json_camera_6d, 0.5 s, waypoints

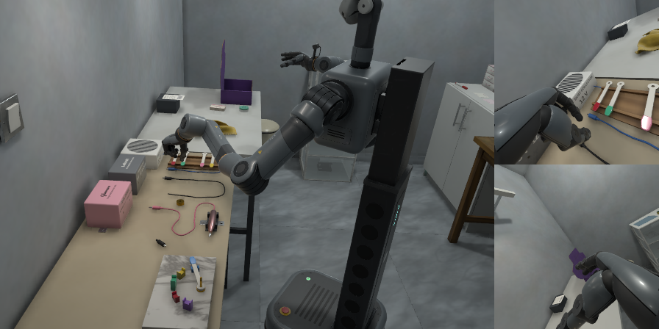R 166 -470 1846, -97 12 21, 11 -54 83, 96, tips 17 -13 122, 29 106 123, 6 107 125, -18 107 121. L -274 -28 1590, -4 81 59, 82 37 -44, 4, tips 26 -29 124, 25 -63 124, 6 -36 73, -12 -33 68. Camera 818, 5 -88 -46
{"right": {"position": [0.166, -0.470, 1.846], "rotation": [-0.216, -0.833, -0.510, 0.113, -0.540, 0.834], "gripper": 0.096, "thumb": [0.017, -0.013, 0.122], "index": [0.029, 0.106, 0.123], "middle": [0.006, 0.107, 0.125], "ring": [-0.018, 0.107, 0.121]}, "left": {"position": [-0.274, -0.028, 1.590], "rotation": [0.571, -0.465, 0.676, 0.820, 0.366, -0.440], "gripper": 0.004, "thumb": [0.026, -0.029, 0.124], "index": [0.025, -0.063, 0.124], "middle": [0.006, -0.036, 0.073], "ring": [-0.012, -0.033, 0.068]}}

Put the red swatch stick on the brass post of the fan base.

{"right": {"position": [0.165, -0.470, 1.847], "rotation": [-0.215, -0.833, -0.510, 0.112, -0.540, 0.834], "gripper": 0.096, "thumb": [0.017, -0.013, 0.122], "index": [0.029, 0.106, 0.124], "middle": [0.006, 0.107, 0.125], "ring": [-0.018, 0.107, 0.121]}, "left": {"position": [-0.302, -0.068, 1.708], "rotation": [0.108, -0.581, 0.806, 0.993, 0.096, -0.064], "gripper": 0.004, "thumb": [0.026, -0.029, 0.123], "index": [0.025, -0.062, 0.124], "middle": [0.006, -0.036, 0.074], "ring": [-0.013, -0.033, 0.069]}}
